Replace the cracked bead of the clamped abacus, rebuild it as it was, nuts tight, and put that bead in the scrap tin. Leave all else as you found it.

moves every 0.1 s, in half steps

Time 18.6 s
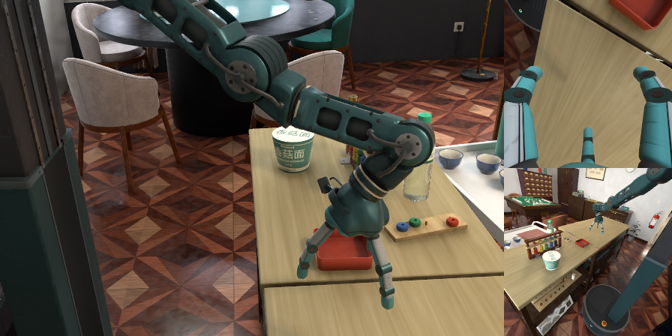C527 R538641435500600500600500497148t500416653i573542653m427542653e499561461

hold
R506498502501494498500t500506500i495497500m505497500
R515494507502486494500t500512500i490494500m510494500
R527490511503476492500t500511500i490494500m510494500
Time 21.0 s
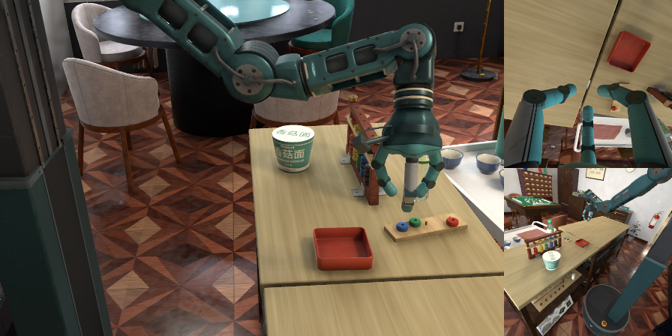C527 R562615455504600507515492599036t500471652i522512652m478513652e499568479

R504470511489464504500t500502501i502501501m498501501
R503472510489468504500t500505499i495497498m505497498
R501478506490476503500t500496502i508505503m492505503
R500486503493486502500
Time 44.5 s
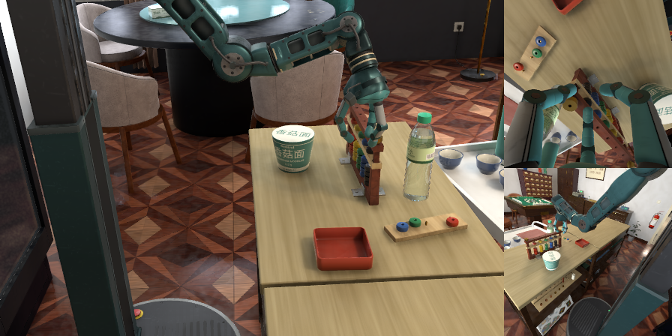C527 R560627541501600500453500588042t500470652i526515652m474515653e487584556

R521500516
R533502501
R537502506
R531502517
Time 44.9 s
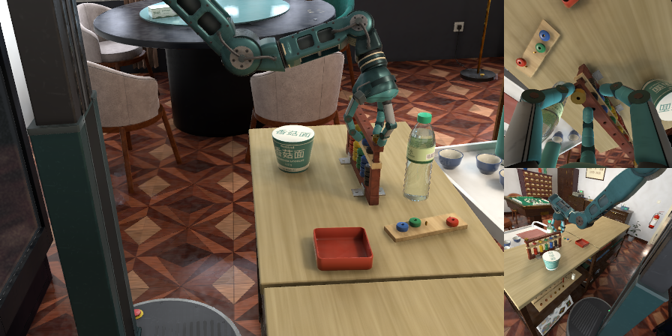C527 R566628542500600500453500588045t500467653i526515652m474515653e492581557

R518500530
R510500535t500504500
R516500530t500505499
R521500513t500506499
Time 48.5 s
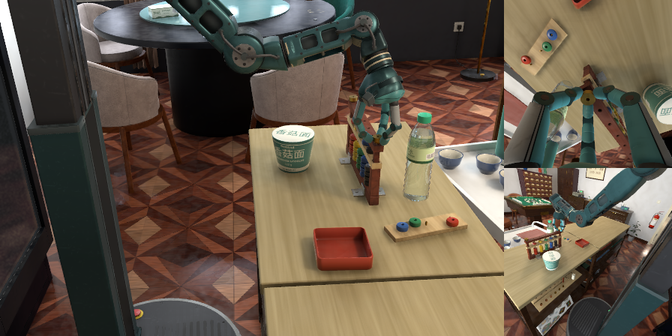C527 R568627539500600500444500583019t500482652i516509652m485509652e493579555

R499498499500414500500
R499498499500404500500m506497497
R500496500500424500500t500505498i494497497m507496497
R501494499500460500500
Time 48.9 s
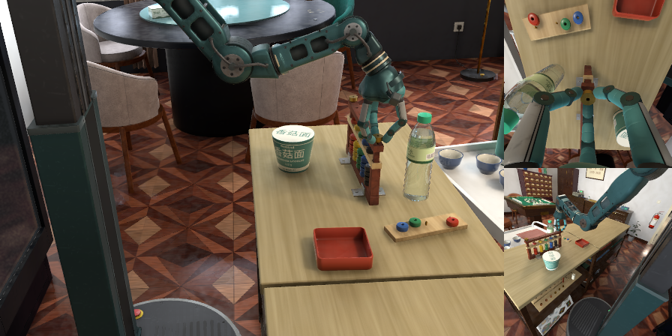C527 R568627539500600500408500538019t500482652i516509652m485508652e488584552

hold
R500498500
hold
hold
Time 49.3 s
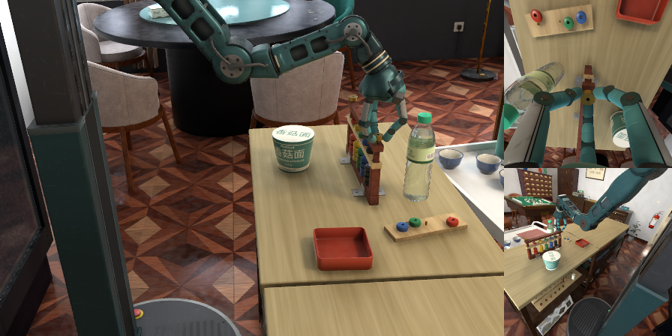C527 R568626539500600500407500537019t500482652i516509652m485508652e488584551

hold
R499492499
R497482497500502500500
R484478482500506500500
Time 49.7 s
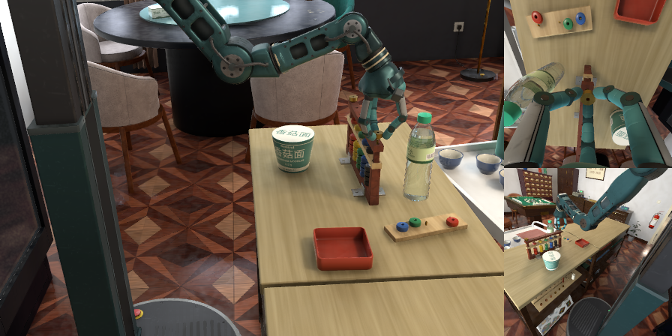C527 R567624539500600500407500538019t500482652i516509652m485508652e488584551

R470484465500512500500
R460516452500514500500
R460546452500516500500
R465574459500518500500
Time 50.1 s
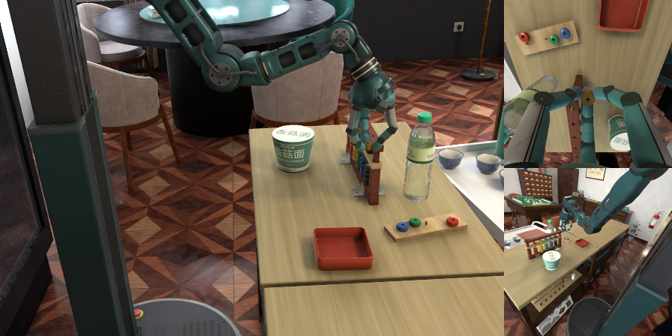C527 R560629529500600500412500547019t500482652i516509652m485508652e482587548

R473584468500522500500
R479590476500522500500
R482590479500520500500
R480592480500522500500
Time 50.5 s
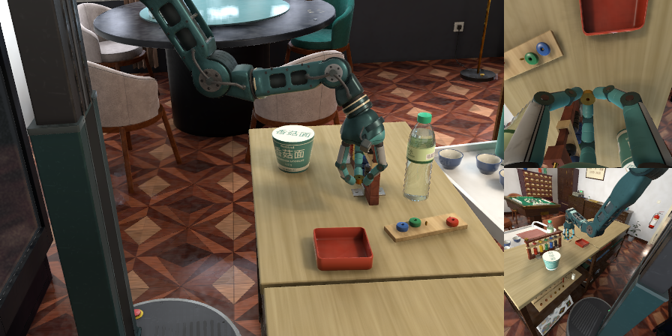C527 R555648524499600501420499560019t500482652i516509652m485508652e477590548

R483590480499522499500
R486580483499516499500
R490568487
R496548493
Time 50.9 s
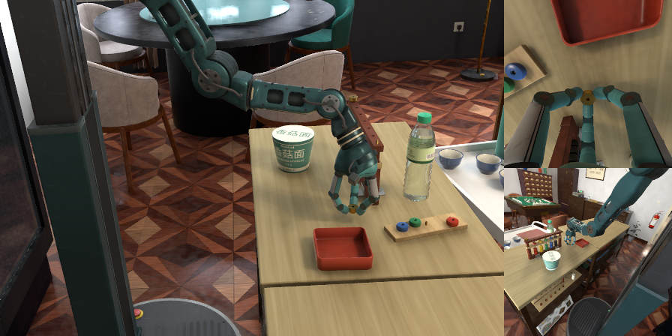C527 R552664521500600501426499567019t500482652i516509652m485508652e477590547

R499530499
R500520500
R499520501500502500500
hold
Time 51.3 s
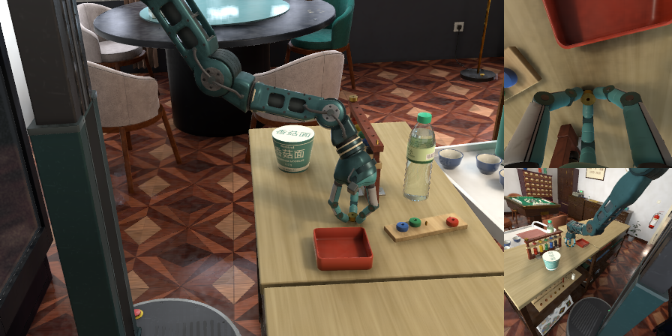C527 R553668521500600500427500568019t500482652i516509652m485508652e478589546

R499506501
hold
hold
R501502499500500500500
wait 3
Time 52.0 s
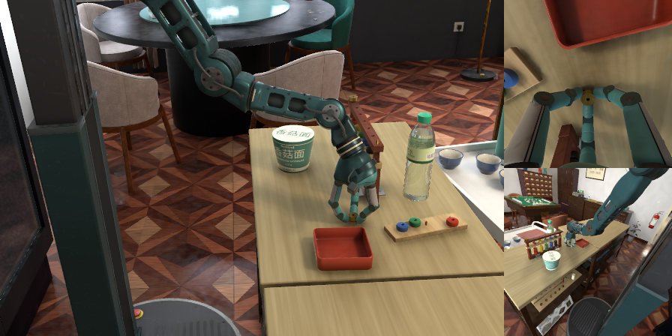C527 R553668521501600500427500568019t500482652i516509652m485508652e479589546

R500500500
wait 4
Rt500502499i497498499m504499498
Rt500501500i499500500m501500500
Rt500499500i501500500m499500500
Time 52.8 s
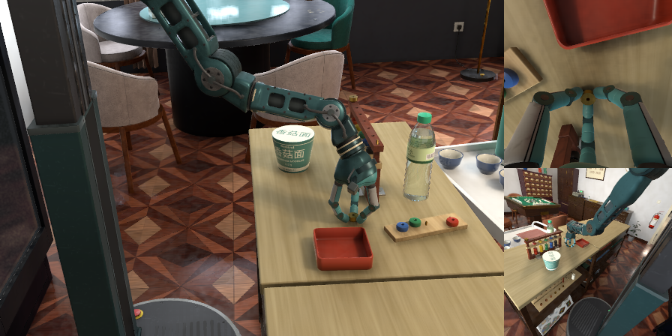C527 R553668521500600500427500568021t500481652i517510652m485509652e479589546

Rt500498500i502501500m499501500
Rt500498500i502501500m498501500
Rt500497500i502501500m497502500
Rt500493500i506503500m492505500
Rt500492500
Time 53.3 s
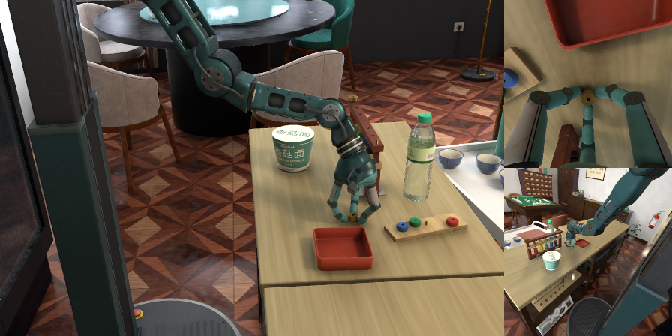C527 R553668521500600500427500568031t500475652i521512652m480512652e479589546

Rt500492500m495503500
Rt500497500
R500492500t500501501i502501501
R499476501t500501500i500500501
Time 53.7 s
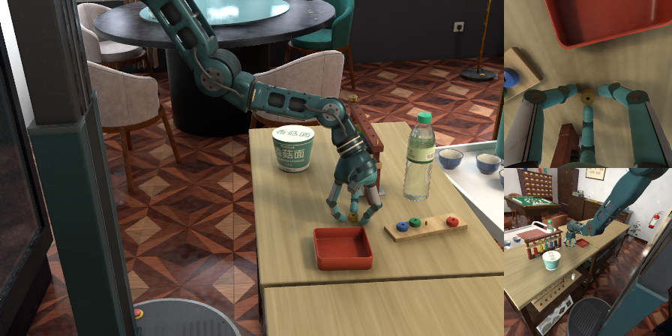C527 R553667521500600500427500568039t500472653i524514652m476514652e478589546

R497454508t500504499i495497499m505497499
R500436520t500501500i499500500m500500501
R504420533500504500500
R507410547500510503500m498501501
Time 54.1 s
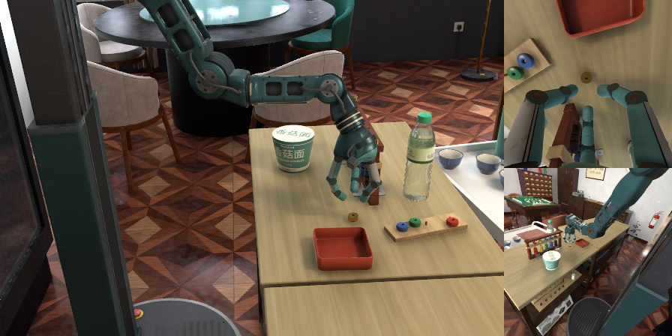C527 R553653526501600500428500569036t500473652i522513652m477513653e475591549

R509404557500512503500
R511404562500510500500
R511408568500510500500
R512414576501510501500
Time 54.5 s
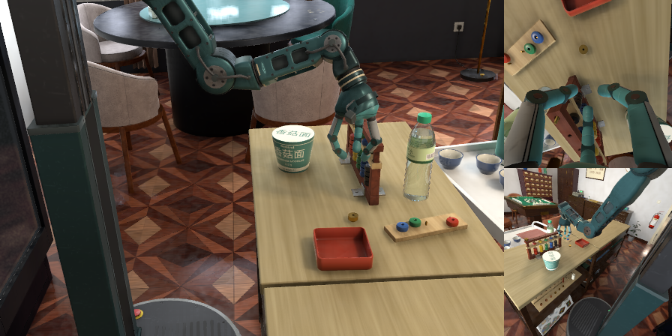C527 R555633539501600500434501575037t500473653i523513652m477513653e478590554

R513424583501510501500
R514438593501508501500
R516452600500510503500
R516466609500510503500
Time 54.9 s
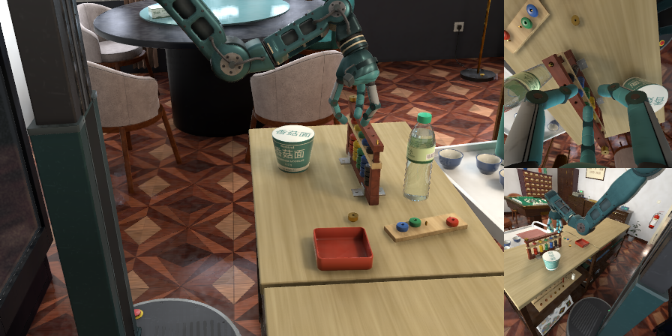C527 R558621559500600500439500579037t500473653i523513652m477513653e485586562

R516480612500510500500
R516490612500510500500
R516496612500510500500
R517500613500508500500
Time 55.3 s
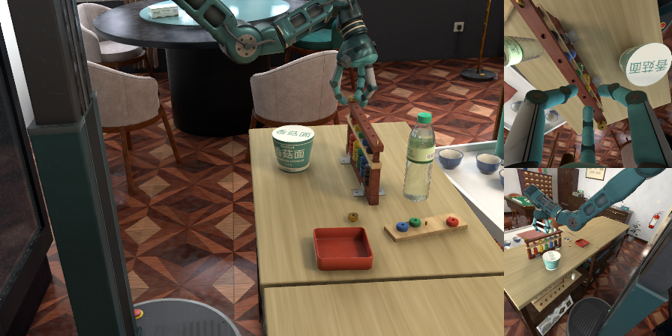C527 R561619582500600499445500584037t500473653i523513652m477513653e491579574

R516502615501510501500
R517502613503512500500
R516504600501510499500
R512510579
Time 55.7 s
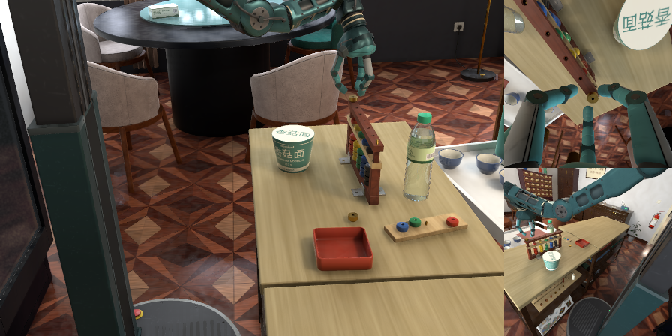C527 R565620604500600500451500587037t500473653i523513652m477513653e497567587

R506510548
R503506520
hold
hold
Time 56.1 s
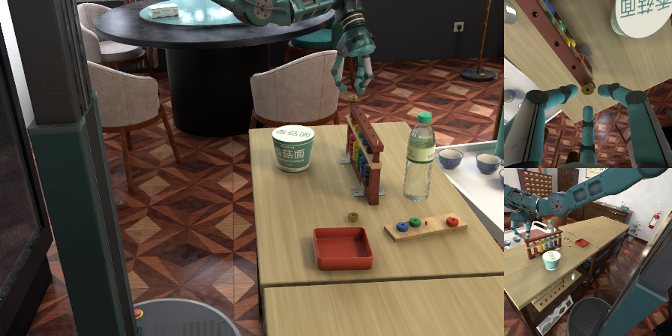C527 R565621609500600500451500587037t500473653i523513652m477513653e499562591

hold
hold
hold
R500514500
